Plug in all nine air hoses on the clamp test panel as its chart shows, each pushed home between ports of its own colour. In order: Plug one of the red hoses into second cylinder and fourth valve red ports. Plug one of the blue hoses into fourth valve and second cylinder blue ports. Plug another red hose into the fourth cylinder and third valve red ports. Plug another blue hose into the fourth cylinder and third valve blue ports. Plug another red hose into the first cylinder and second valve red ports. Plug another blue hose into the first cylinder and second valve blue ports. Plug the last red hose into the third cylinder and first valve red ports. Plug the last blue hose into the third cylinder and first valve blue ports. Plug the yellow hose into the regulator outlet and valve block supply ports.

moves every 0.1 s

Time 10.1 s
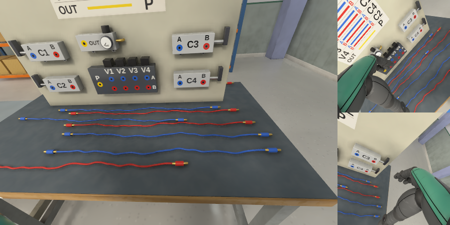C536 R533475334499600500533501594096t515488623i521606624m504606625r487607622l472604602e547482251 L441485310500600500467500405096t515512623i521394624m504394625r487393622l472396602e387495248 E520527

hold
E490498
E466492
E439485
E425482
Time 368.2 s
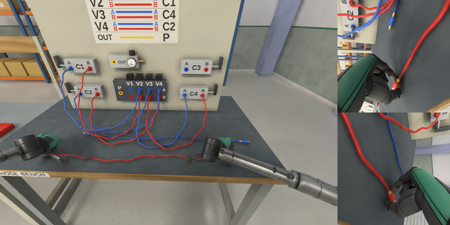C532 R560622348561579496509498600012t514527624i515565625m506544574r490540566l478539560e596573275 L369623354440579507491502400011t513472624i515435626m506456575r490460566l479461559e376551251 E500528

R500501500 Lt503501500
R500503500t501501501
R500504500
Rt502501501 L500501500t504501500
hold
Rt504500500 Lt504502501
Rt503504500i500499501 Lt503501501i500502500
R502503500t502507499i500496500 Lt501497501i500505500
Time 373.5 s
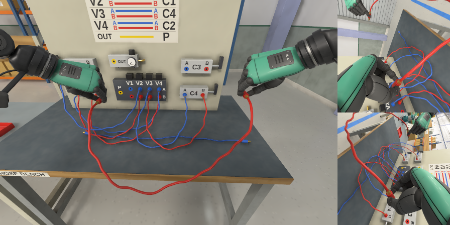C533 R553544340503581559400500505001t515536624i516559625m507545562r490543555l478542551e622540255 L447552346500581558400500501001t512465623i518442626m506455562r489457555l478458550e377536255 E500528

R496498506t502516494i503484494 L508498500
hold
Ri500483493m500500501
Lt505483494i501517493
hold
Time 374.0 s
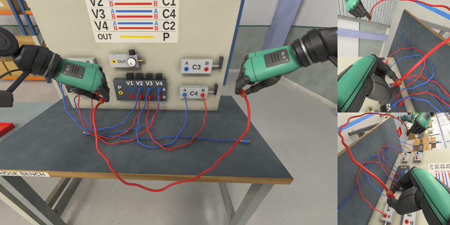C533 R552543342503581559400500505002t515536624i516560625m507545562r490543555l478542551e621541257 L449552346501581559400500501002t513466624i517443626m506455562r489457555l478458551e378536256 E500528

B504501499
L500500500 B510502499
B516502498
B522503498
R500502503499500500500 B528504497
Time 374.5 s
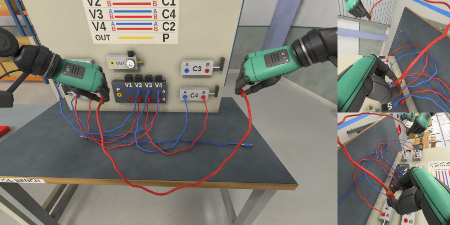C532 R552543342503581559400500505002t515536624i516560625m507545562r490543555l478542551e621541256 L449552346501581559400500501003t516466624i516443626m506455562r489457555l478458551e378536255 E500528

R500501502 B533505496
B536505496
B539506496
B540506495
B539505495
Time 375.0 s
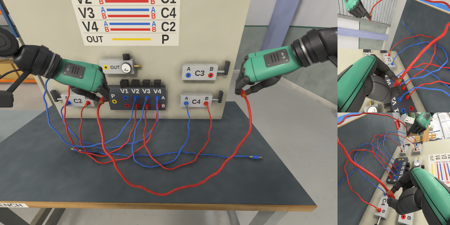C533 R552544342503581558400500505002t515536624i516560625m507545562r490543555l478542551e621541256 L449552346501581559400500501003t516466624i516443626m506455562r489457555l478458551e378536253 E500528

Lt501483494m500500501 B537505496
B535505496
B531505496
B525504497
B519503498
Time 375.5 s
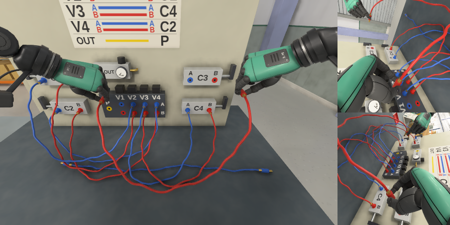C533 R552544342503581558400500505002t515536624i516560625m507545562r490543555l478542551e621541256 L449552346501581558400500501002t515466624i516443626m506455563r489457555l478458551e378535254 E500528

B512501499
B506500499
hold
hold
hold
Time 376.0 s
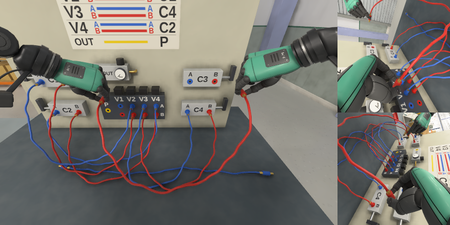C533 R552544342503581558400500505002t515536624i516560625m507545562r490543555l478542551e620541258 L449552346501581559400500501002t515466624i516443626m506455563r489457555l478458551e378536256 E500528

hold
hold
hold
hold
hold
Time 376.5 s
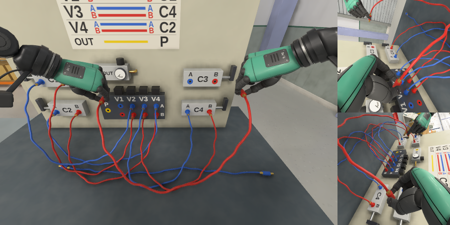C533 R552544342503581558400500505002t515536624i516560625m507545562r490543555l478542551e621541258 L449552346501581559400500501002t515466624i516443626m506455563r489457555l478458551e378536256 E500528

hold
hold
hold
R499502508 L499510507
R498504516 L498521515
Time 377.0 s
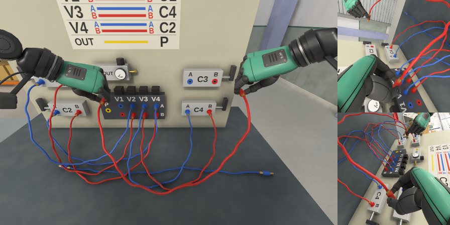C532 R552544345503581558400500505002t515536624i516560625m507545562r490543555l478542551e620541259 L448555348501581559400500501002t515466624i516443626m506455563r489457555l478458551e378536257 E500528

R496506525500499500500 L494531524
R495507530 L489536529500499500500
R495507532500499500500 L486537532
R495506532t503519493i504479492 L484536532500499500500t501479492i504521491
R495505531501499500500t504523491i505476490 L484535532t502476490i505524489
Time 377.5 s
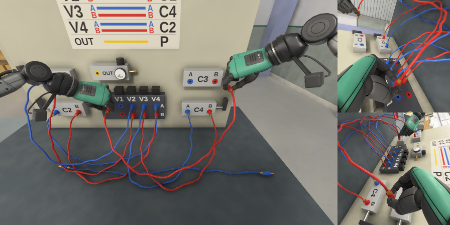C533 R549548360502582558400500503001t515536624i516560626m507545562r490543555l478542551e613543270 L442574363500581558400500500002t515466624i516443626m506455563r489457555l478458551e381542263 E500528

R495506531501499499500t504526488i505472487 L485536532501499500500t502472488i505527486e512509518
R496507531t504530486i506469485 L489538530t503469486i506530484
R496507531500499500500t505533483i507467482 L495538526501498501500t504466484i507533481
R498508528t505534482i507465480 L508533517t506465482i507534480
R499508524501499500500e486497513 L518523511500499500500
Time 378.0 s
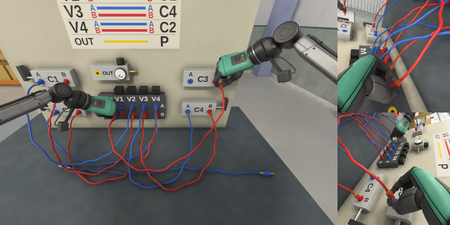C533 R547552376501582558400500502001t515537623i516559625m507545563r490543555l478542551e603544280 L441592376499581558400500498001t512465624i516443625m506455563r489457555l478458551e389548271 E500528

R500506517t504531485i506468483 L516514510
R500503511t505532484i507467482 L508508511t507472488i506528486m500500499
R500502506t504531485i506468483 L502503508t506480493i504521491l500500499
Rt503524490i504475489m500500499 Lt505484495i503516494
Rt502516494i503483493l500501499 Ll501500500
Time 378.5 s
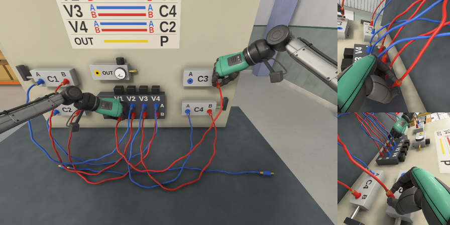C533 R547554381501581558400500501001t515537624i517559626m507545562r490543555l478542551e599543283 L444596380499581558400500497002t513466624i516443625m506455562r489457555l477458550e393550276 E500528

Rt502515495l500501500
hold
Rm500500501 L500500500
hold
Ri503484495l500499500
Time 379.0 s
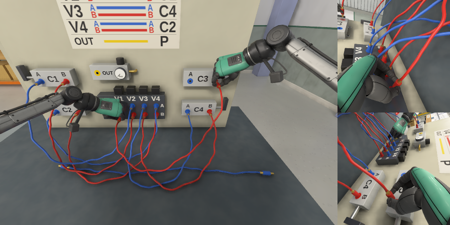C533 R547554381501581558400500501002t515535624i516559625m507545562r490543555l478543550e599543283 L444596380499581558400500497002t514466624i517443626m506455562r489457555l478458550e393550276 E500528

hold
hold
hold
hold
hold
R500498504496501500500 L501497503497498500500
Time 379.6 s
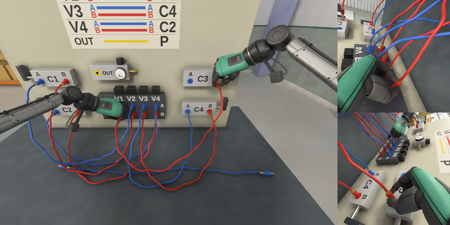C533 R547554381501581558400500501002t515536624i517559626m507545563r490543555l478542550e599543283 L444596380499581558400500497002t514466624i517443626m506455562r489457555l478458550e393550276 E500528

R499497508493501501500 L501496505495496500500
R498497507 L500497505496497500500t504482494m500500501
R499499502498500500500
hold
hold
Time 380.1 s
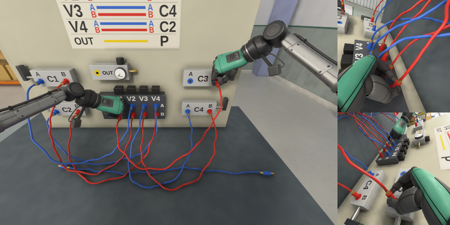C533 R547553383500585553400499502002t515536624i517559626m507545563r490543555l478542550e595540286 L444595382497584554400500494002t514466624i517443626m506455563r489457555l478458550e395549278 E500528

hold
hold
hold
hold
hold
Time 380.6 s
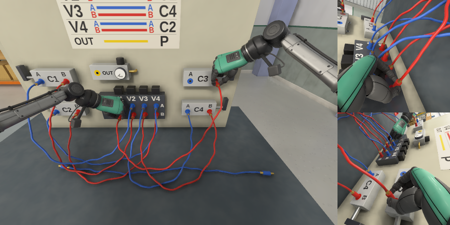C533 R547553383501585553400499502002t515536624i517559626m507545563r490543555l478542550e595540287 L444595382497584554400500494002t514466624i517443626m506455563r489457555l478458550e395549278 E500528

Rt503517494i502483493
hold
hold
L501499500
R501500501 L501499501t505482494
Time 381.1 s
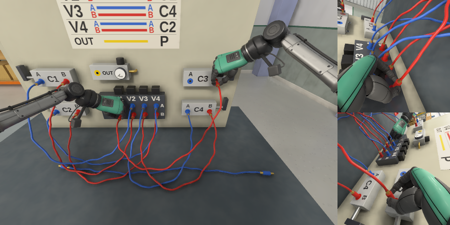C533 R547553383501585553400499502002t515535624i516559626m507545563r490543555l478542550e595540287 L444595382497584554400500494002t514466624i517443626m506455563r489457555l478458550e395549278 E500528

R501499503 L501499503
R500499505 L501500504
R499499505 L500500505
R500500505 L500500505
hold
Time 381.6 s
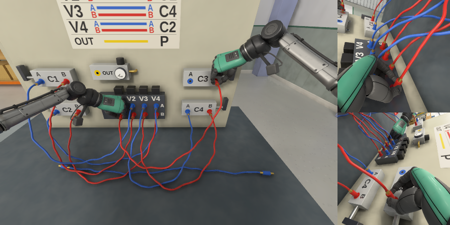C533 R547553385500585553400499502002t515536624i516559626m507545563r490543555l478542550e593540288 L444595384497584554400500494002t517466624i517442626m506455563r489457555l478458550e397549280 E500528

Lt501481493i503518492
Rt503520492i503480492 Lt501477491i503522490
Rt503517494i503483494 Lt501474489i503526488
Rt503520492i504480492 Lt502470486i502529485
Rt503524490i504476490 Lt503467484i503532482
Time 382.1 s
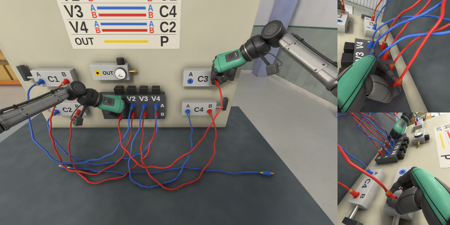C533 R547553385501585553400499502001t516536624i518559626m507545563r490543555l478542550e592540288 L444595384497584554400500494001t516465624i518442626m506455563r489457555l478458550e397549280 E500528

Rt503521492i502479491 L500500502t504465482i505535480
Rt502516494i499483493 L500500503
Ri500483493
Rt504519493i503481492 L499500504
Rt504516494i503483493
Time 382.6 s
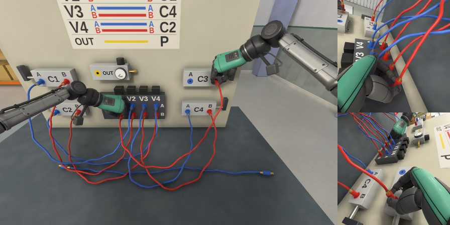C533 R547553385501585553400499502002t515536624i516559626m507545563r490543555l478542550e592540289 L444595385497584554400500494001t517465624i516442626m506455563r489457555l478458550e398549281 E500528

Ri503483494 L499500503
hold
Rt503517494 L499500498
Rt503516494 L499500493
Rt503518493i503480492 L500501492t502467483
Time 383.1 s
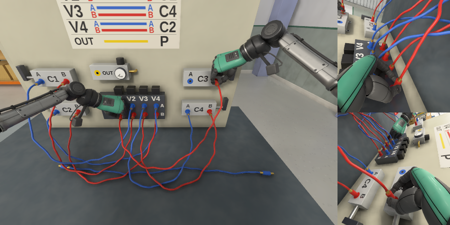C533 R547553385500585553400499502002t515536624i516560626m507545563r490543555l478542550e592540288 L444595383497584554400500494001t516465624i516442626m506455563r489457555l478458550e396549279 E500528

Rt503522491i504476490 L500500495t501474488i505528486m500500499
Rt504526489i505473488 Lt500482493i503520491
Rt504529486i506470485 Lt501485495i503517493
Rt505533483i507467482
Rt505534482i507465480
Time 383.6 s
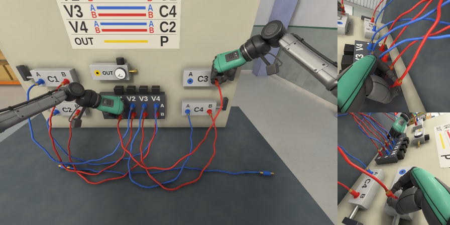C533 R547553385500585553400499502001t515537624i516559625m507545563r490543555l478542550e592540288 L444595382497584554400500494002t515466624i517443625m506455562r489457555l478458550e395549278 E500528

hold
L501500501
L502500502e502496503
L501500504
L500499505
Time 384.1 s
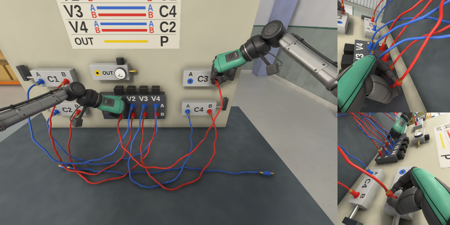C533 R547553385500585553400499502000t515537623i516559626m507545563r490543555l478542550e592540288 L444595383497584554400500494002t515466624i518443625m506455562r489457555l478458550e396548279 E500528

L500500505
L501500505
L500500504t502483494m500500501
Rt505532484i507466482 Lt502481493i501518493
Rt504525489i505473487m500500499 Lt502477491i502521491
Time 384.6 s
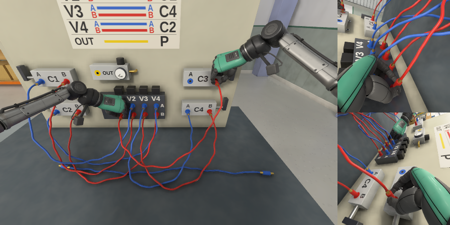C533 R547553385501585553400499502000t515537624i516559625m507545563r490543555l478542550e592540288 L444595385497584554400500494002t515466624i516443625m506455563r489457555l478458550e397549281 E500528

Rt503517494i503481492l501501499 Lt503474489i504525488
Rt504519493i504479491l501500500 Lt504469486i506530484
R501500502t504524489i505474488 L499500502500503500500t504466484i504534481
R501501504501499500500t504525489 L497501503500507500500t505465483i506535480
R501502506t502518494i502482493 L497501505500507500500
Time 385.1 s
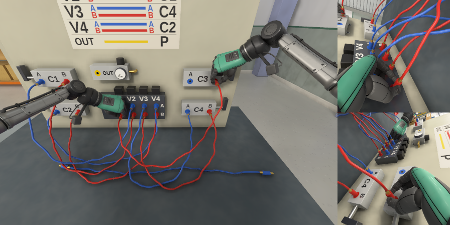C533 R547553386500585553400499501001t516536624i516559625m507545562r490543555l478542550e592540289 L444595385500584554400500500001t515465624i517443625m506455563r489457555l478458550e399549282 E500528

R501502507500499500500t502521492i503478491 L498501507t505465482
Rt503525489i505475488m500500501
Rt503529487i505472486
R501502504t504532484i506468483 L499501504
Rt504535482i507466481
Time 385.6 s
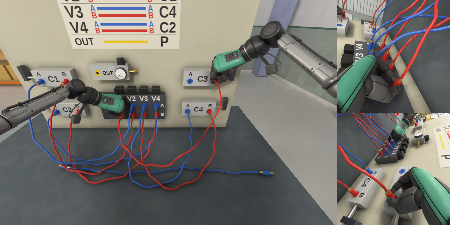C533 R547553387499585553400499500001t516536624i516559625m507545562r490543555l478542550e591539290 L444595386501584554400500502001t516465624i516443625m506455563r489457555l478458550e400550283 E500528

hold
hold
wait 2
R501501502t502518493i503481493 L499501502t501482493i503519492
Rt500499500i500499500 L499501501t500501500i500501500
Ri500501500 Li500499500
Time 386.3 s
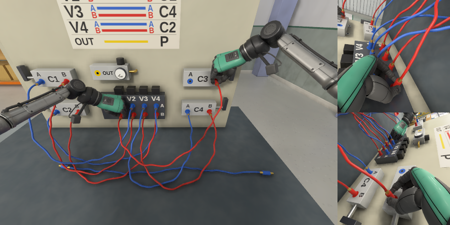C533 R547553387499585553400499500002t516536624i517560626m507545563r490543555l478542550e591539289 L444595386501584554400500502002t515466624i516442626m506455563r489457555l478458550e400550283 E500528

R500501501t500498500i499501499 Lt500501500i500499500
Rt500499500i500501500 L499500501t500501500i500499500
R500501500t500498500i500502500 Lt500502500i500498500
R500502495501500500500t499494500i499504500m500498503r500498504l501498502 L500501495501500501500t500505500i500495499m500502503r500502504l501502502
R500502489502500500500t499495500i498504499m500498507r500499503l500498505 L500503489502499501500t500504500i499495499m500501503r500501503l501502505
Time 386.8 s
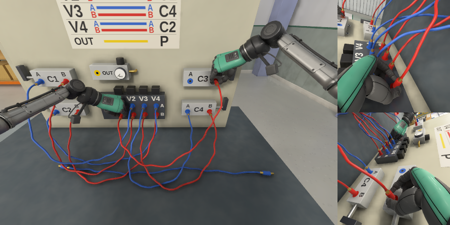C533 R547553387500585553400499500006t516533624i516563626m507545563r490543555l478542550e592540288 L443595386501584554400500501006t515468624i516439626m506455563r489457555l478458550e399550282 E500528

R500502485502499500500i499502499m499498508r500498507l500499504 L500503486m500501507r500502506l500501504
R499501485502499500500m499500507r500499504l500499506 L501502486501499499500i500499500m500499505r500501503l500501505
R499502491i500499500m499500505 L501502491i500501500m500500504r501503504
Rm500500502r500500502l501499504 Lm500500502r501502504l501501504
R500500500m500500502r500500502 Lm500500502
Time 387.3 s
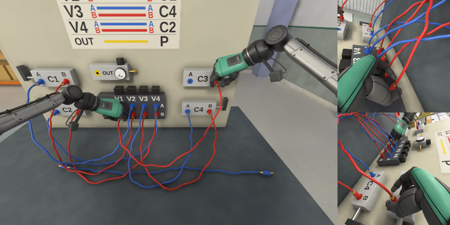C533 R547555381500583556400500500011t515529624i515566625m506543573r490541562l478539558e598543285 L444597380500583556400500500011t515472624i515435625m507456570r490461563l478461558e394550277 E500528

Rr500500502 Lm500500502r500500502
Rt500502500i500499500r500499503 Lt500499500i500502500m500500503r500499502l500500501
R500498500t500504500i500497500m500501501 L501498499t500497500i500504500
R500497501501499501500i500496500 L501497500
Rt500504500 Lt499497500i500504500
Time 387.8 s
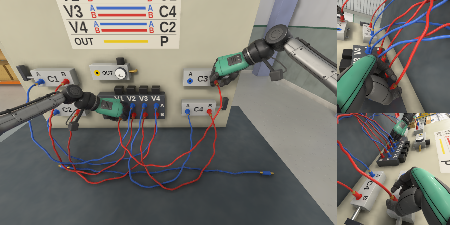C533 R547554381499583556400499499007t515532624i515563625m506543574r490540566l479539559e597543285 L444596380500583556400500500007t515469624i515438625m507456574r491460566l479461560e394550277 E500528

R500500501500500500500t500503500i500496500 Lt499497500i500504500
R500500500t500503500i500496500 Li501504500
Rt500503500i500496500 Lt500497500i500504500
R500499500t500503500i501496500 L500499500t500497500i500504500
R500499501t500503500i501496500 L500498501i500504500
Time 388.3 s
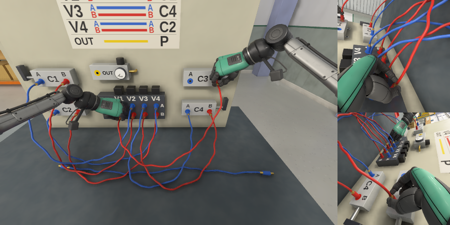C533 R547554382499583556400499499000t515536624i516558625m506544575r490540566l479539559e597543285 L444596380500583556400500500001t515466624i516444626m507456574r491460566l479461560e394550278 E500528

R500500504t500502500i500499500 L500499504i500505500
R501501508t501512495i502488495m500500498r500501499l500501499 L499500508t501494498i501507497r500500499
R501503511t502525489i504475488m500500497r500500497l500500498 L498502510t502480492i504520490m500500498r500500497l500499498
R502504513t503535481i507465479m500500497l501500497 L498502513t503466484i507533481m500500497l501500497
R502504515i506466480m500500497r500500497l501500497 L497503515t504463482i508536479m500500497r500500497l501499497
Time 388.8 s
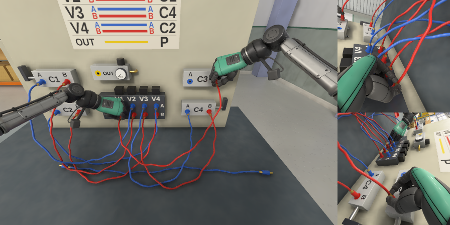C532 R547554384498583556400499499000t518538624i517556625m506544572r490540564l479539558e594542288 L444596383500583555400500500000t517464624i516446625m507456573r491460564l478461558e397551281 E500528

R502505516m500500497r500500497 L497503516t503464482m500500497r500500497l501499498
R503505516m500500497r500500497l501500498 Lm500500497l500500498
Rm500500497r500500497l500500498 Li507536478m500500497r499500497l500500498
Lm500500497r499500497l500500498
Rm500500497r500500497l500500498
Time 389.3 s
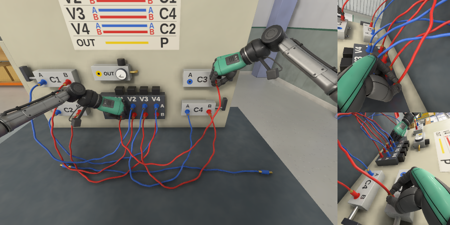C532 R547554386498583556400499498000t518539623i517556625m506544568r491540560l479539554e593542290 L444596385501583555400500501000t518463624i517446626m507456567r490460560l479460554e398551284 E500528

R503506515 L496504515m500500497r500499497l500499498
R503507517m500500497r500501498l500501498 L496506517
R503508519 L496507518
R502507519 L498507515i507537478m500499498r500499499l500499498
Rt502533482m500501498r499501499l500501499 L498506516
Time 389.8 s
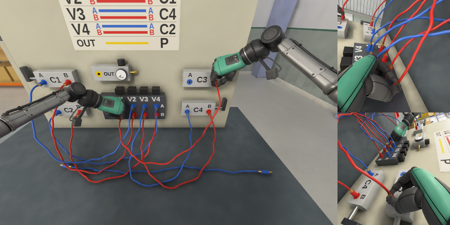C532 R547554387498583556400499498000t518539623i517556625m506544564r491541557l479540552e592542291 L444596386501583556400500501000t518463624i517446626m507456564r490459557l478459552e399552285 E500528

R502506518 L498505516
R503506515 L496505515r500498499
R504507515r500502499l500501500 L495505515
L495506515
hold
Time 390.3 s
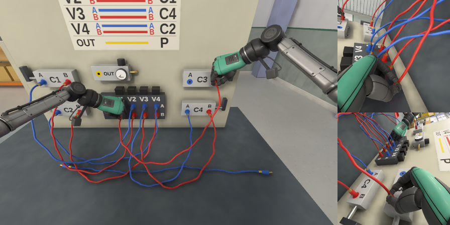C532 R547554387498583556400499498000t518539623i517556625m506545563r490542556l478541551e592542291 L444596386501583555400500501000t518463624i517446626m507455563r490457556l478458551e399551284 E500528

R503507515 L497506515
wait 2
R502506509 L498505509
R501504503 L499504503e492496494
R500503499 L499503499
R500502496 L500502496
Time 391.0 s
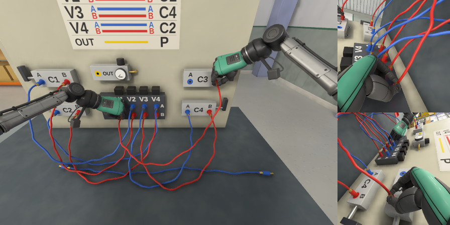C532 R547554384498583556400499499000t517539623i517556625m506545562r490543556l478542551e595542287 L444596383500583556400500500000t517463624i517446626m507455563r490457556l478458551e396550280 E500528

R500501496 L500502496
L500501497
hold
hold
R500501498t503530485i506469483m500500501r500500501 L500501498t503468484i507534481r499500501l500500501
R500500498t501515494i503484492m500500503r500498503l500500502 L500500499t501483493i503517491m500501504r500502503l501501504
